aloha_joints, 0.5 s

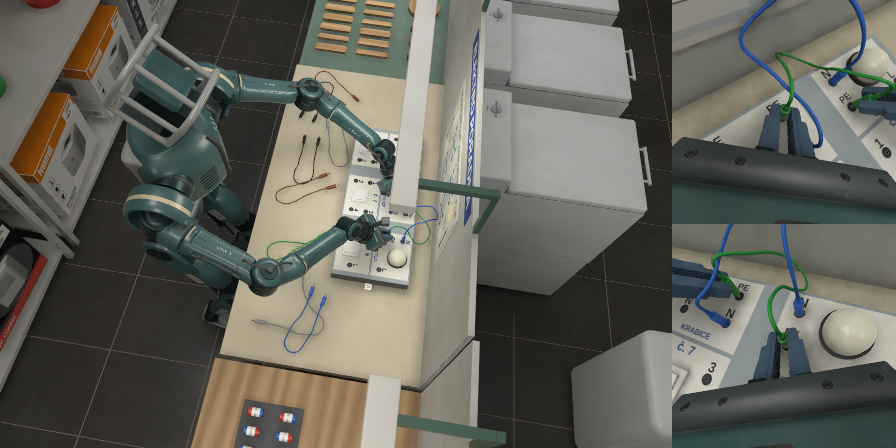R joints 74 17 -94 69 -129 36 39, 654 -6 73, 61 36 -71, 51 -86 0, 11. L joints 73 23 -88 50 -78 35 -29, 700 108 77, 49 -49 -72, -70 -71 0, 11. Torso joints 408. Base. Camera 567 -786 1572, -5 47 -88, 99 16 3
[1.278, 0.395, -1.541, 0.870, -1.365, 0.615, -0.509, 0.10, 1.283, 0.302, -1.642, 1.197, -2.244, 0.635, 0.674, 0.10, 0.408, 0.000, 0.000, 0.000]

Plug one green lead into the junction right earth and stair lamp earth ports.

[1.253, 0.356, -1.535, 0.795, -1.349, 0.632, -0.551, 0.00, 1.259, 0.283, -1.652, 1.149, -2.228, 0.614, 0.646, 0.00, 0.408, 0.000, 0.000, 0.000]
